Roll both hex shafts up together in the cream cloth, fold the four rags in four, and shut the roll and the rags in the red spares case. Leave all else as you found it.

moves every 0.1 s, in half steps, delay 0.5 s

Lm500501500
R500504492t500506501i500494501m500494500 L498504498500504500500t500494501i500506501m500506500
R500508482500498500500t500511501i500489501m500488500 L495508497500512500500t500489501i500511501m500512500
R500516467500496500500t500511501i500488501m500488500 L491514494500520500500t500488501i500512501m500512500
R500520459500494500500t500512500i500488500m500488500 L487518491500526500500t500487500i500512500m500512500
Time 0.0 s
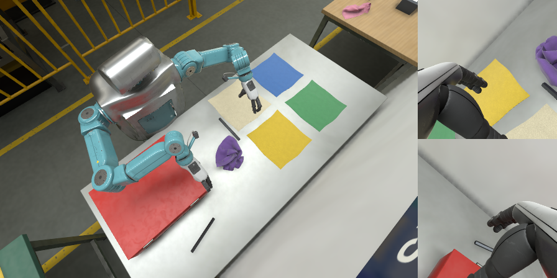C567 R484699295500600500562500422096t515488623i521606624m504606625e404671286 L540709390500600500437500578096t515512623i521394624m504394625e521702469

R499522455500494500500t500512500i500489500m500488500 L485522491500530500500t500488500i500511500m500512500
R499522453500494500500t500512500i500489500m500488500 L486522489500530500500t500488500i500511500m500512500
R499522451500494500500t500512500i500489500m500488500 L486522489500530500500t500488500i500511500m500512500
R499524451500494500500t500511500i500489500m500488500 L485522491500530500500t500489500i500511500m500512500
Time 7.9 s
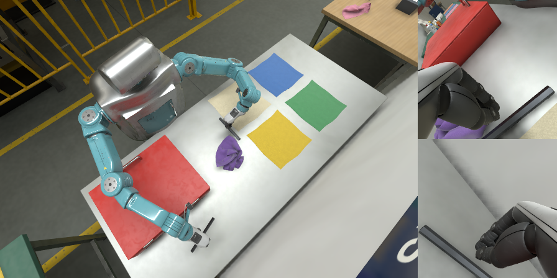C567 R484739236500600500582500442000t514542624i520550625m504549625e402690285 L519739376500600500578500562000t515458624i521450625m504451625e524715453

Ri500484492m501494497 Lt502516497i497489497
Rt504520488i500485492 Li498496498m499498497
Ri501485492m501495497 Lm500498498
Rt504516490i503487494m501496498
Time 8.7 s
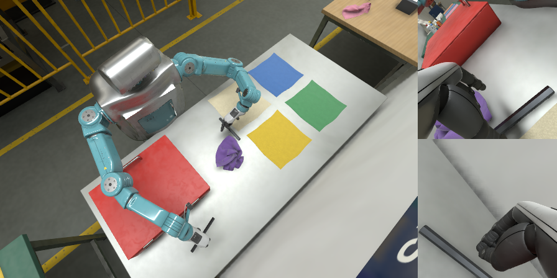C567 R484739236500600500582500442000t512544621i518550625m502548624e402690285 L519739376500600500578500562070t515512623i516397625m506458576e524715453

Rt497445503i493548495m501501459
Rt500459497i494529494m499505477
Rt503481497i495513496
Ri498503499m500501496
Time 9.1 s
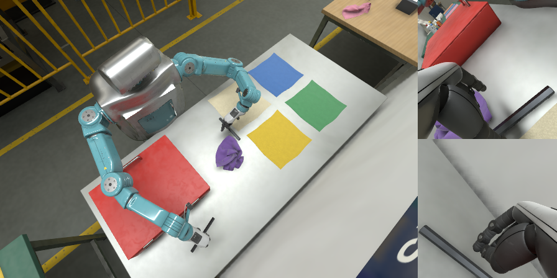C567 R484739236500600500582500442000t514548618i524548624m502548623e402690285 L519739376500600500578500562070t515512623i515399625m506456575e524715453

Rt502499500
Ri499500500
Rt501503501i499497501m501500499 Lt500493501i499501500
Rt500509502i499492503 Lt500487501i499507500
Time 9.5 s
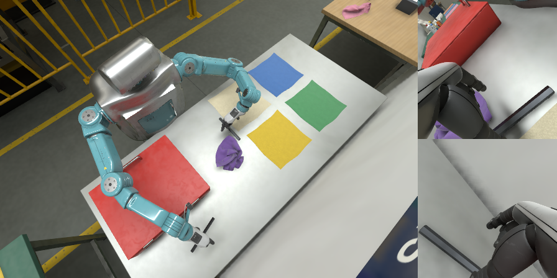C567 R484739236500600500582500442067t512492624i519605624m505543578e402690285 L519739376500600500578500562070t515512623i515399625m506456575e524715453

R500502500t500512501i499488502 L500502500t500485500i500510500
R500504500t500512501i499489501 L500504500t500488495i500508498
R500506500t501510501i500489496 L500506500t500488488i500509490
R500506500t501506499i500490491m500499500 L500506500t501488484i501511483
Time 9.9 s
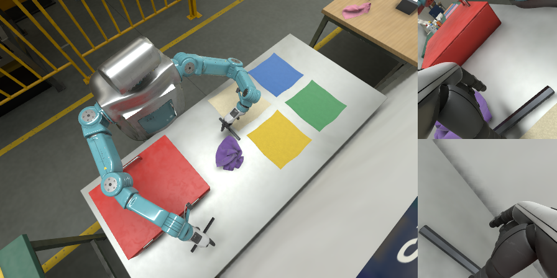C567 R484739236500600500582500442075t514486622i517607623m505544575e402690285 L519739376500600500578500562070t515512623i515399625m506456575e524715453

R500506500t500503497i500488484 L500506500t501490488i501510485
R500506500t501506493i501489486 L500506500t501488493i501510491
R500506500t501511485i501490491 L500506500t501490497i501510497
R500506500t500510484i501490497 L500506500t500496498i501505498m500500499
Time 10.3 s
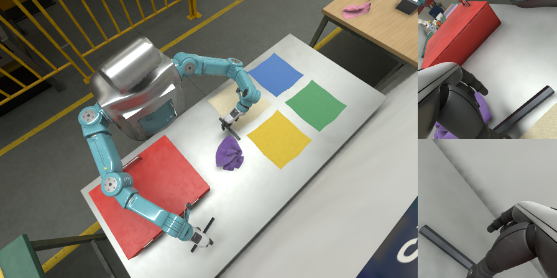C567 R484740236500600500582500442057t514497625i515595626m506544574e402691285 L519740376500600500578500562048t515496623i515410625m506456575e524715453

R500506500t500510488i501494499 L500506500t500503500i500501500m500500499
R500506500t501510495i501496500 L500504500t500501500i500502500m500501500
R500506500t500505499i500499500 L500504500t500499500i500502501m500500501
R500506500t500503499i501493498m500500498 L500506500t500496500
